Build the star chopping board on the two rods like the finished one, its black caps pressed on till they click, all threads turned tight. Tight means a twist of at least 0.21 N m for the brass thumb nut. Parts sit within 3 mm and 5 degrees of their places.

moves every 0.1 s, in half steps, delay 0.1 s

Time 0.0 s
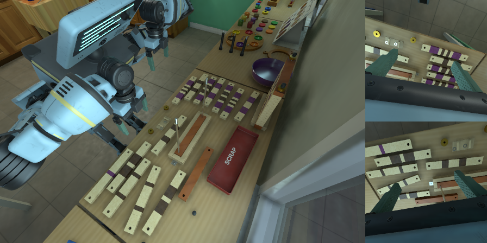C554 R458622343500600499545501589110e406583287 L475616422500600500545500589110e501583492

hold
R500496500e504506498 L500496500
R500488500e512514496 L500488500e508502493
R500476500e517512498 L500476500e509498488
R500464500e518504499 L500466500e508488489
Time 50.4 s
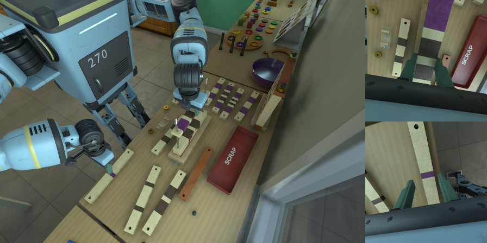C554 R421661311489598482414500550048e368574284 L511636358511598518586500449035e505568424

L500600500e490558490
L501586497e488550491
L499562498e489538492
L500536500e494522497
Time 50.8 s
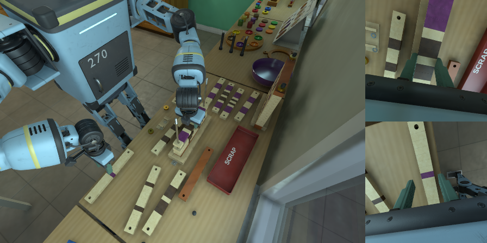C554 R421662311489598482414500550048e368574284 L511657358511598518586500449035e502579421

L500512500
hold
hold
L500504500499500503500
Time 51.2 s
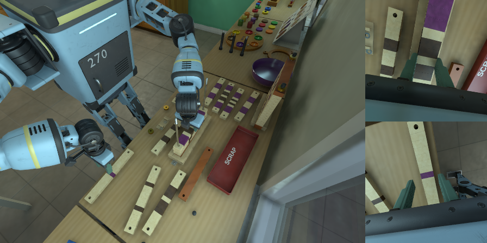C554 R421662311489598482414500550048e368574284 L511659358512598518586499449035e502579421

hold
L500506500499500503513
hold
L500502500
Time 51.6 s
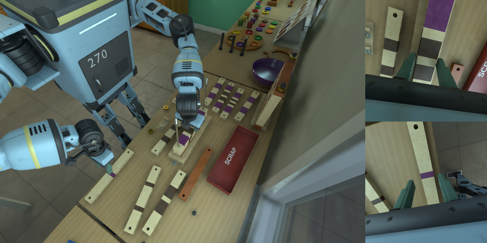C554 R421662311489598482414500550048e368574284 L511660358511598518586500449048e502580421

hold
L498494501
L498474501
L499454507
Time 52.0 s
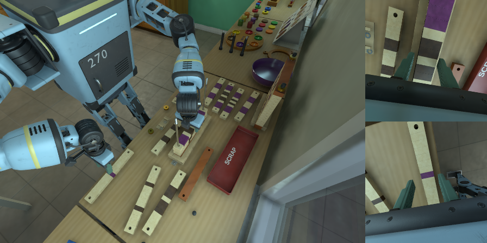C554 R421662311489598482414500550048e368574284 L511657358510598518586500449048e503579422

L494452540
L485466574
L482482596e553462581
L479494604502498499500
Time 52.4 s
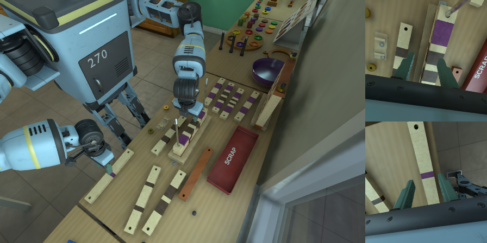C554 R421662311489598482414500550048e368574284 L509650372511598517586500449048e512571435

L479500609
L480504611
L482508610500500500500
L485512611e521490589
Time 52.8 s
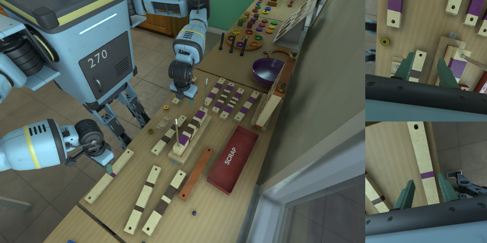C554 R421662311489598482414500550048e368574284 L504650396511598517586499449048e520567454

L490516608e515494587
L495522608e510500590
L497530608503498501500
L500530605
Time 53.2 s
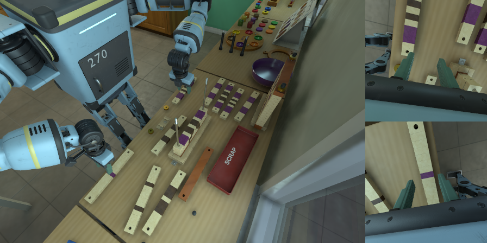C554 R421662311489598482414500550048e368574284 L503655419511598518586499450048e523567474

L502534601500498500500
L506532595
L503526573
L501518547
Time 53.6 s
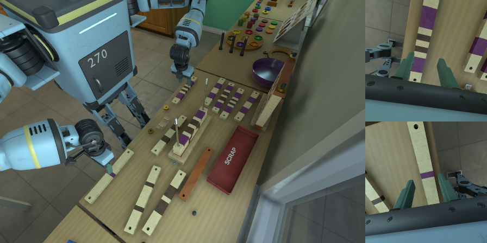C554 R421662311489598482414500550048e368574284 L504661440511598517587499450048e521570494

L502508524
hold
hold
hold
L501520497
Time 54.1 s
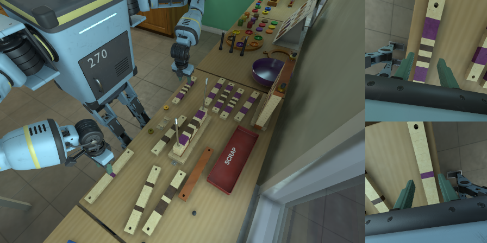C554 R421662311489598482414500550048e368574284 L504663443511598518587499450048e520571497

L501540497
L499554498e501540490
L501556497e496552497
L500548500e496544497
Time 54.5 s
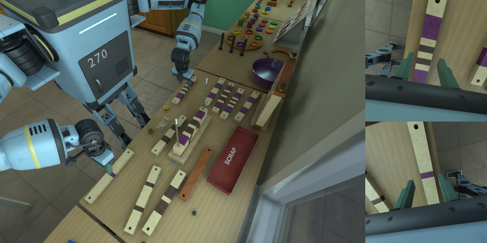C554 R421662311489598482414500550048e368574284 L504672442511598518587500450048e520579494

L500532500
L500526500
L500520500
L500512500
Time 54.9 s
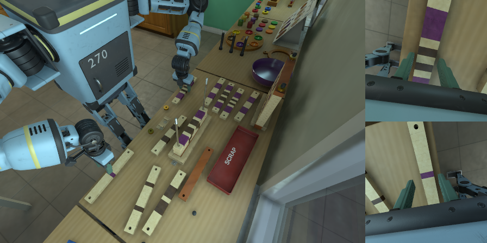C554 R421661311489598482414500550048e368574284 L504679442511598518587500450048e520583493

hold
hold
L500500500501500502460
L500500500501500502460
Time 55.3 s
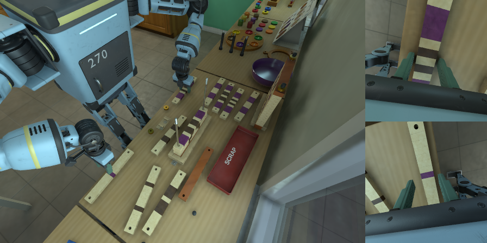C554 R421662311489598482414500550048e368574284 L504680442510598518587500450044e520584493

L499500498500500500460
L500500500500500500490
L500496500500500500490
L500476500500500500490
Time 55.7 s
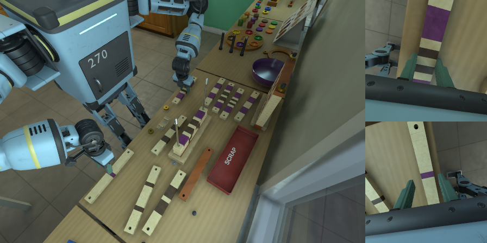C554 R421662311489598482414500550048e368574284 L504680442510598518587500450035e520584493

L499452498
L502426492
L504406482
L508404468e504448491
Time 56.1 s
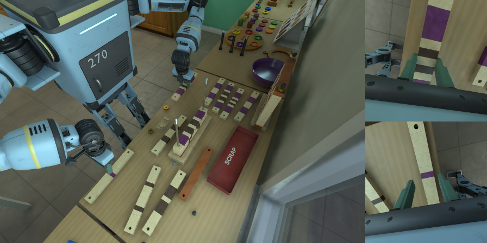C554 R421661311489598482414500550048e368574284 L504665440510598518587500450035e520576496

L512408455e507448476
L514410449e508450468
L514412449e507454467
L513410448e504454466
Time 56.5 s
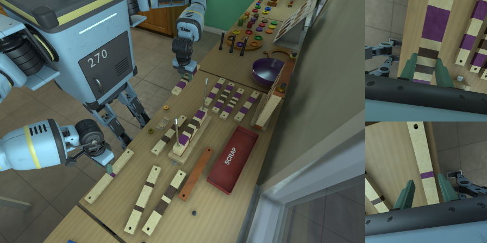C554 R421662311489598482414500550048e368574284 L507645430510598518587500450035e521565490

L513410448e502454465
L514412449500502500500e499456464
L514412447e498456462
L515414444e496456459
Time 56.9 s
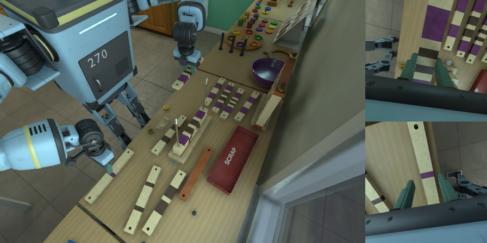C554 R421662311489598482414500550048e368574284 L510625418510598518587500450035e521555482

L515420440e495462453
L517426431e492464443
L520436423e491470432
L522448415e489478424
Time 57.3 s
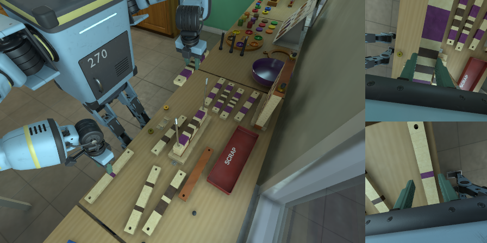C554 R421662311489598482414500550048e368574284 L514608403510598518587500450035e519547469

L525460407500502500500e484486416
L526470402e479492411
L526484402e475500407
L525498404e472510406
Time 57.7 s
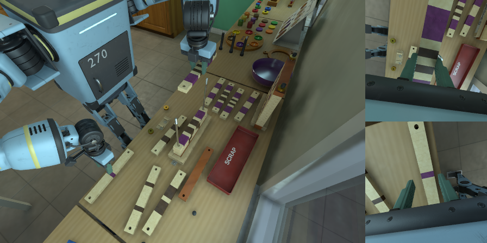C554 R421662311489598482414500550048e368574284 L519602382510598519586501450035e515546449

L525500407497502499500e466512412
L519504430
L513502457
L507504480
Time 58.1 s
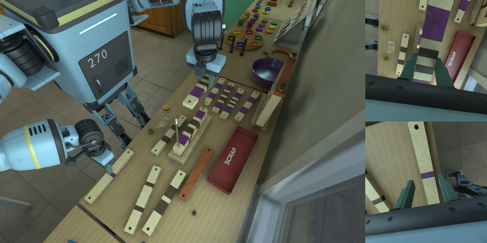C554 R421662311489598482414500550048e368574284 L523602367510598518586500449035e509548434

hold
hold
hold
L466504480
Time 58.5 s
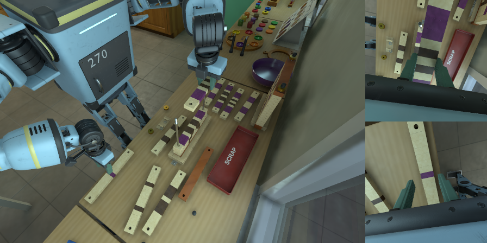C554 R421662311489598482414500550048e368574284 L524602366511598518586500449035e508548433

L437510459
L437510459
L457506471
L482508487
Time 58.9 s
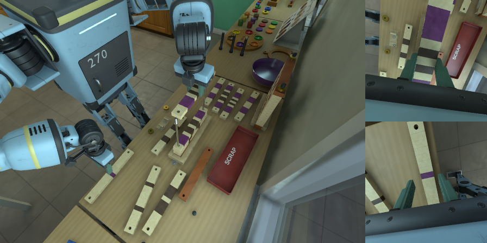C554 R421662311489598482414500550048e368574284 L512604358511598518586500449035e504550426

L500512500
L504514503
L501512502
L500508500500496500500
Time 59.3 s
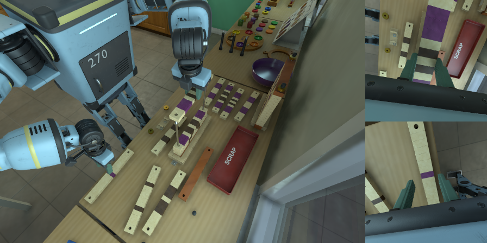C554 R421662311489598482414500550048e368574284 L512607358511598518586500449035e504551426

L500506500500494500500
L501506502502504499500e497496499
L501508502502510499500e498496501
L502512499500504500500e500502500
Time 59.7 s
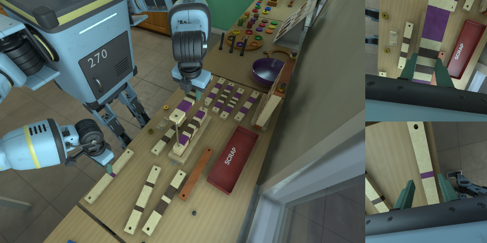C554 R421662311489598482414500550048e368574284 L512608359511598518585500447035e504551426

L502520499500496500500
L500526500500494500500
L500524500500494500500
L500520500500494500500
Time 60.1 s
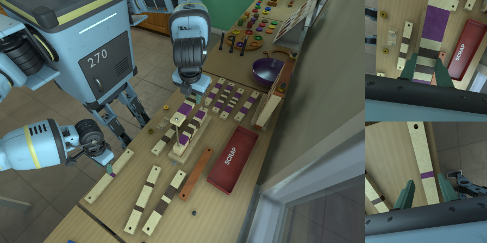C554 R421662311489598482414500550048e368574284 L512613359510598518587500450035e504554426

L500512500
L500506500500504500500
L500506500500510500500
L500508500500510500500
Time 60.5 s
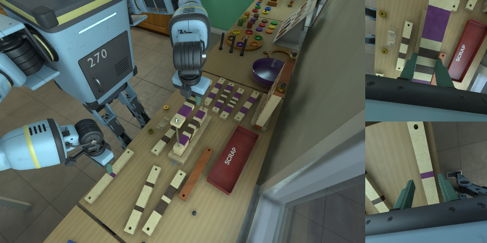C554 R421662311489598482414500550048e368574284 L512614359511598518586500449035e505554426

hold
L502514499500500500500
L502518499500498500500
hold
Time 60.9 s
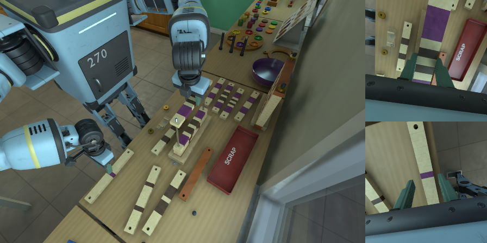C554 R421662312489598482414500550048e368574284 L512614359512598518585499448035e504555426

hold
hold
hold
L499506498
L499496498
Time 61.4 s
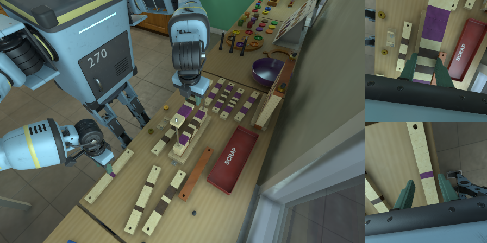C554 R421662312489598482414500550048e368574284 L512614359512598518586499448035e505555426

L499494498
L499492498498498501500
L500498500498496501500
L500504500500494500500
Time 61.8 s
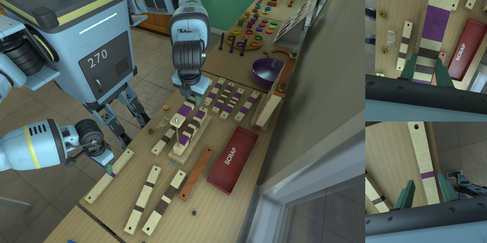C554 R421661311489598482414500550048e368574284 L511613358511598518587500450035e505554426

L500508500
L500508500
L500506500500504500500
L502506499500510500500
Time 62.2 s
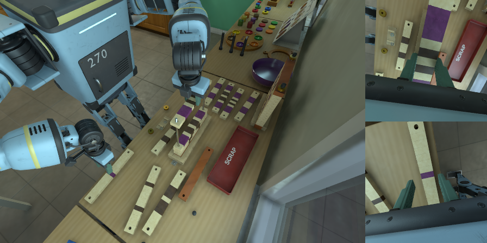C554 R421661311489598482414500550048e368574284 L511614358511598518586499450035e505555426

L502506499
L500504500
L500508500500502500500
L500510500501498502500
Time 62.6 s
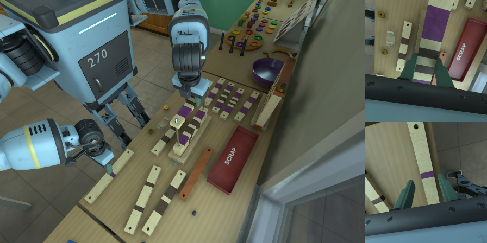C554 R421661311489598482414500550048e368574284 L512616358511598518585499448035e505556425

L500508500
hold
hold
hold
L500520500e501504502
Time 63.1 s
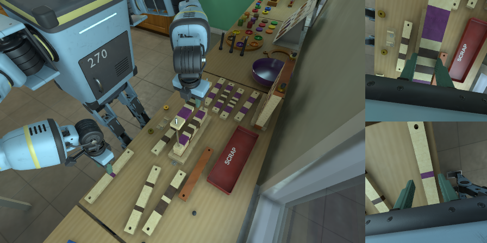C554 R421661311489598482414500550048e368574284 L512617358511598518586500449035e505556425

L500546500e502516499
L500574500e504536495
L502590499e502548495
L500602500e499556494
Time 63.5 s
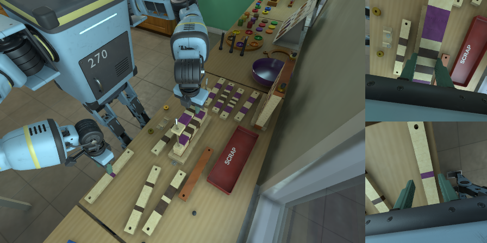C554 R421662311489598482414500550048e368574284 L512632358510598519586501449035e505564424

L499600498497498499500e493554492
L500594500
L502578499
L500556500
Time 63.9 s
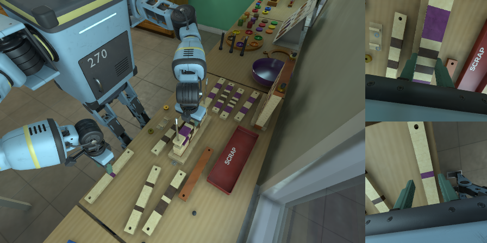C554 R421662311489598482414500550048e368574284 L512652358510598518586500449035e503575422

L500530500
L500512500
hold
hold
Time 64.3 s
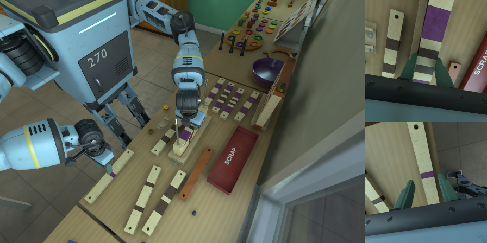C554 R421662311489598482414500550048e368574284 L512655358511598518586499449035e503577422

hold
L500506500499500503513
hold
hold
L498504501500500500500
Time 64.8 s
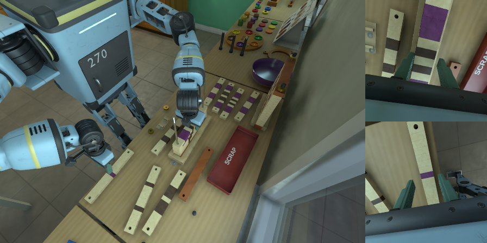C554 R421662311489598482414500550048e368574284 L512655358511598518586500449048e503578422

L498492501
L498470501
L497452520
L490454553e542452552
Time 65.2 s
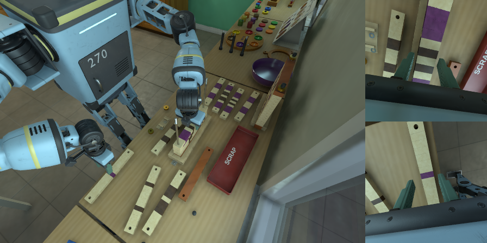C554 R421662311489598482414500550048e368574284 L511651359511598518586500449048e505574424

L483468582
L482486596
L480498602
L480502602
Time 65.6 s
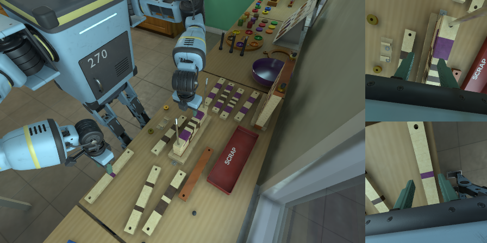C554 R421662311489598482414500550048e368574284 L508646377511598517586499449048e515567442

L487504602502500499500e530484584
L501506602e523484585
L516512601e521492589
L533518594e516500592
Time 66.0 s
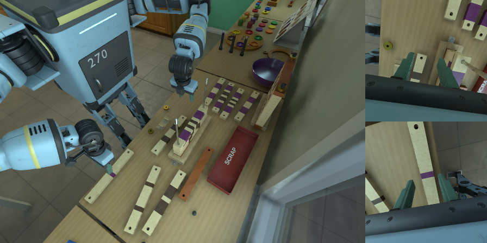C554 R421661311489598482414500550048e368574284 L507647399511598517586499449048e521564461

L550522584e511504587
L565522574500500500500e504504580
L572528566e500510568
L579528557e497510558
